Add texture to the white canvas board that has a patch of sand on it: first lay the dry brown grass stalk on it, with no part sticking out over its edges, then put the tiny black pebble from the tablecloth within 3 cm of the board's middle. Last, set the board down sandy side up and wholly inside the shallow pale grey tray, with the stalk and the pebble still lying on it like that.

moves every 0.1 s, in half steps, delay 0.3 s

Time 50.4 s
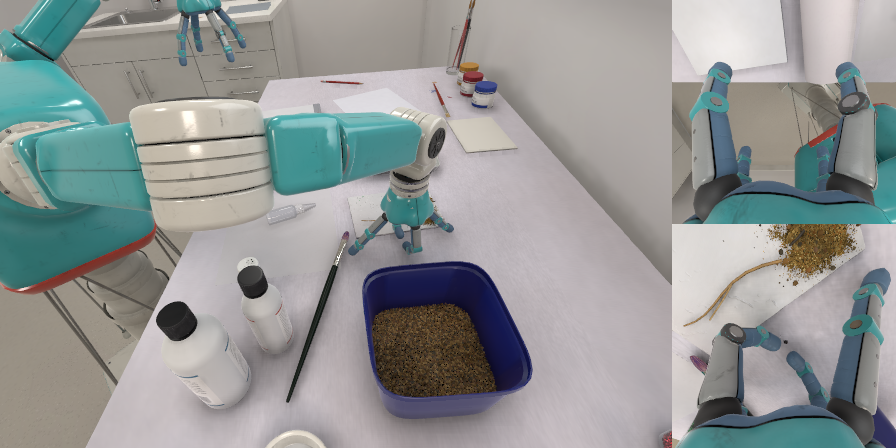C543 R521612350500600500525500403014t500486611i591500613m500514611r404500609e470535304 L426549446500600500570500428126t500573623i573500623m500427623r427500623e363509478

R502478498500506500500
R502482500500528500500
R500492500500554500500
R500496500500576500500
R498498498500592500500
R498498498498598500500
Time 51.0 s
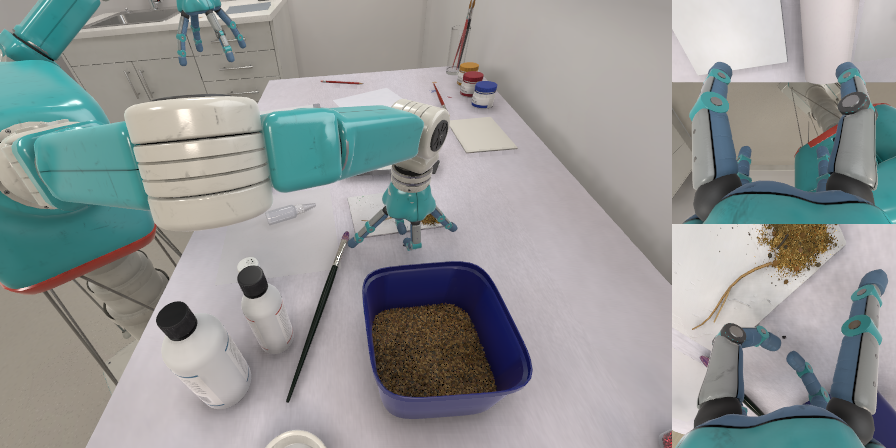C543 R521609350500600500505500400014t500486611i590500614m500514611r404500609e470535304 L426549446500600500570500428126t500573623i573500623m500427623r427500623e363509478

R498496498498598500500
R500496500500598500500
R500498500500598500500e500494504
R498498498500586500500
R498498500500570500500
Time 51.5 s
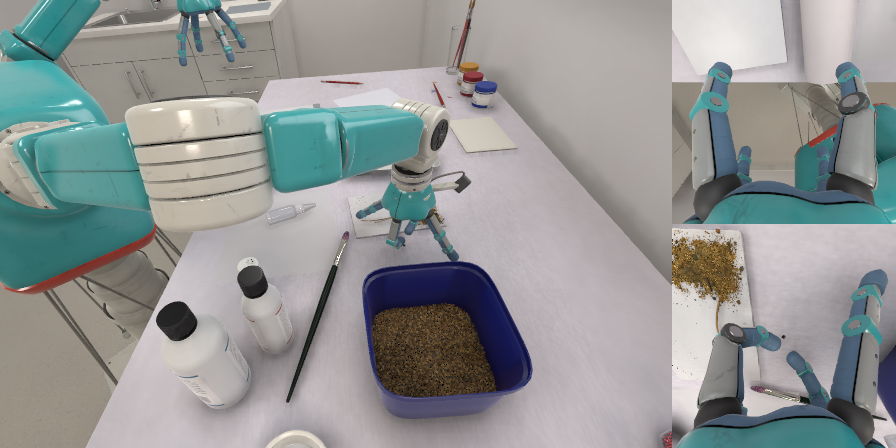C543 R521609350500600500426500432014t500486611i590500614m500514611r404500609e470535304 L426549446500600500570500428126t500573623i573500623m500427623r427500623e363509478

R500504498500548500500
R500510500500528500500
R498508500498512500500
hold
R498498498500500500500
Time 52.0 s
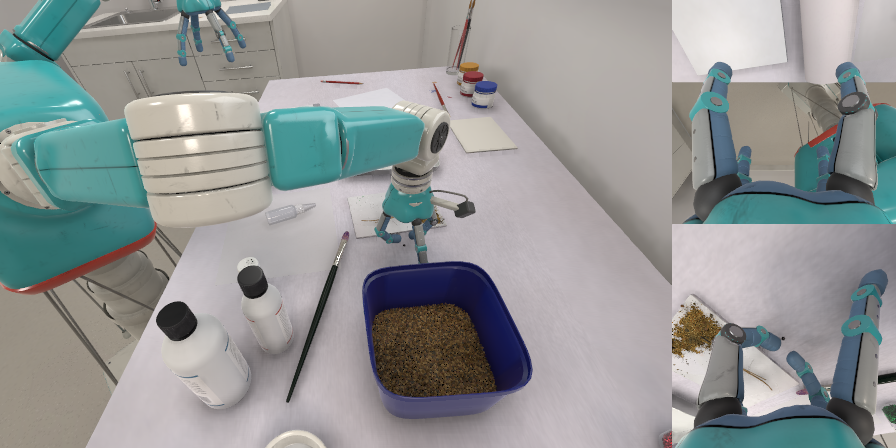C543 R521610349500600500402500481014t500486611i590500614m500514611r404500609e470534304 L426549446500600500570500428126t500573623i573500623m500427623r427500623e363509478

hold
R500498498
R500504500502492500500
R500510500502486498500
R500508498500488498500
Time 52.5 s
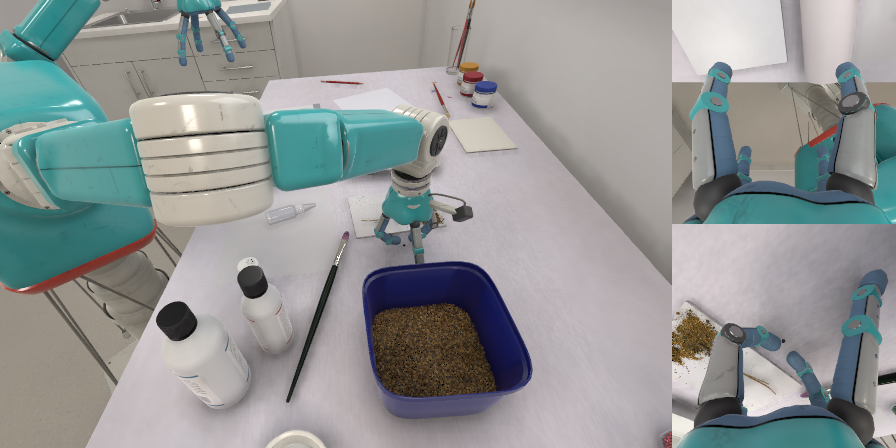C543 R521611350500600500401500484014t500486611i590500614m500514611r404500609e470535305 L426549446500600500569500428126t500573623i573500623m500427623r427500623e363509478

hold
R498498500
hold
hold
hold
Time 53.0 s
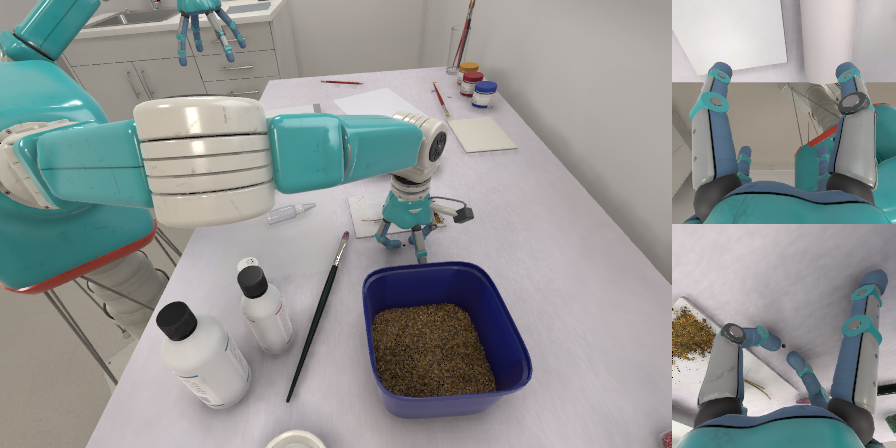C543 R521613350500600500403500476014t500486611i590500614m500514611r404500609e470535305 L426549446500600500570500428126t500573623i573500623m500427623r427500623e363509478

hold
R500500498
R500502498
R498502500
R498502500
Ri505500496
R500502498i505500496
R500504498i505500495
R498504498i504500496
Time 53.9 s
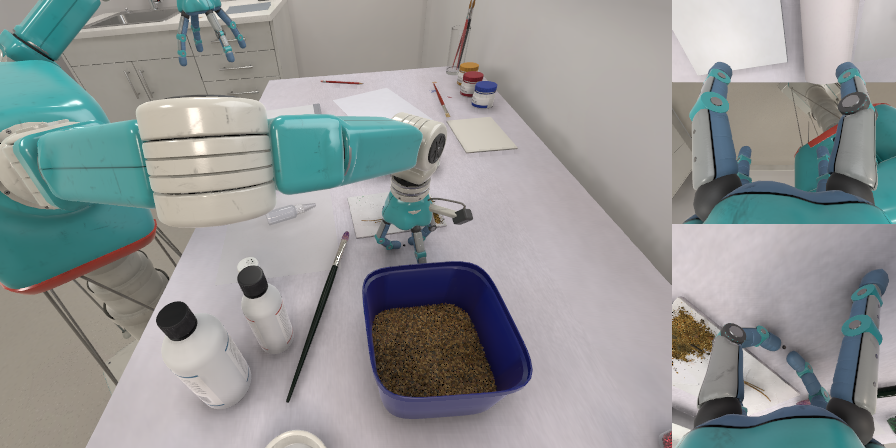C543 R521614350501600500403501476014t500486611i591500613m500514611r404500608e470535305 L426549446500600500570500428126t500573623i573500623m500427623r427500623e363509478

R498506498i503500497
R500498500
Rt500499501m500501501
hold
R498498498i502500498
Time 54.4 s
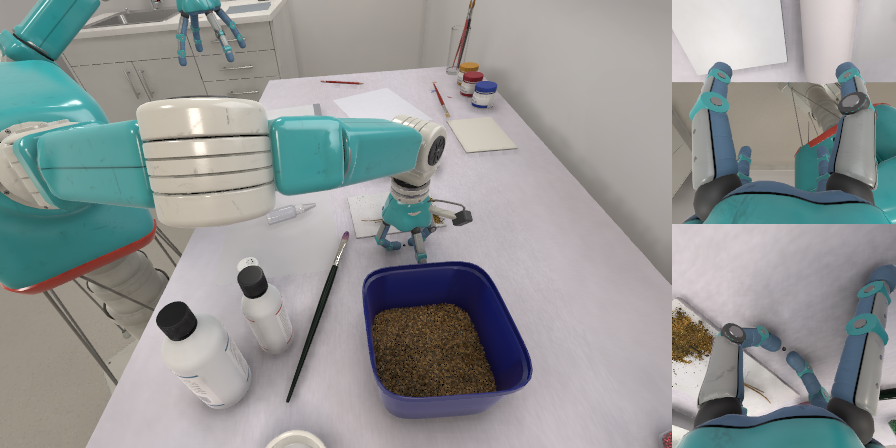C543 R521614350500600500403501477013t500486611i594500610m500513611r403500608e470535305 L426549446500600500570500428126t500573623i573500623m500427623r427500623e363509478

Rr501500500
hold
Rt500500501m500500501
Rt500505500m500495500
R498500498r500500501
Rt500505500m500495500
Rt500505500m500495500
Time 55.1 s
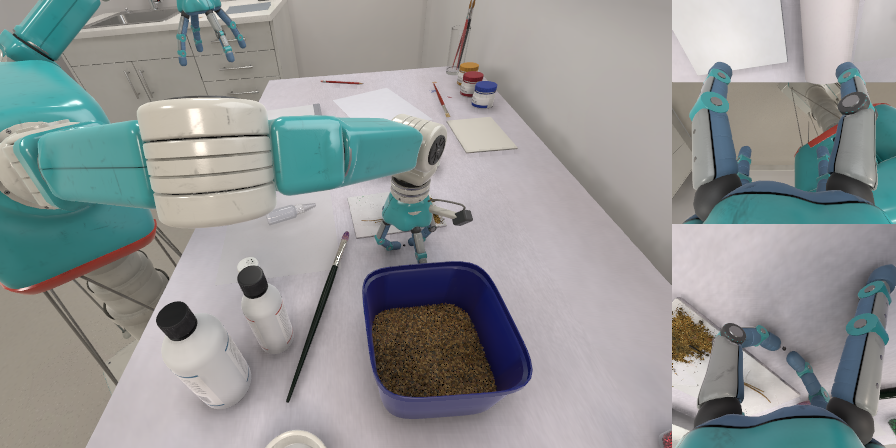C543 R521614350500600500403501476013t500487611i594500610m500513611r404500608e470535305 L426549446500600500570500428126t500573623i573500623m500427623r427500623e363509478

R500500500t500504500m500495500
Rt500505500m500495500
R500502500t500500499i502500498m500499499
Rt500502498i500500499m500496497r503500502
R500502498t500503497i497500502m500495496r505500505
